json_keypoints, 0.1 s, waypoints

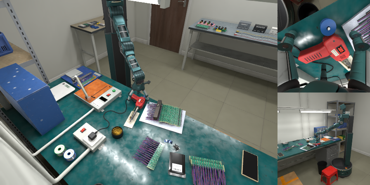R 585 86 774, 13 -4 -99, 98 -17 13, 148, tips 0 -85 152, 73 42 153, -73 42 152. Base. Camera 1396 -67 1560, -74 14 -66, 19 98 0
{"arm": {"points": [569.6, 90.6, 893.1, 503.2, 100.5, 762.9, 667.0, 71.5, 785.4], "thumb": [0.0, -85.2, 152.0], "index": [72.6, 41.9, 152.8], "middle": [-73.0, 42.1, 152.3]}, "base": [0.0, 0.0, 0.000]}

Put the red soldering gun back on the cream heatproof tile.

{"arm": {"points": [569.9, 90.7, 917.4, 504.9, 100.9, 786.6, 668.2, 71.0, 810.6], "thumb": [0.0, -83.0, 152.8], "index": [72.6, 41.8, 152.9], "middle": [-73.5, 42.5, 152.5]}, "base": [0.2, 0.0, 0.000]}
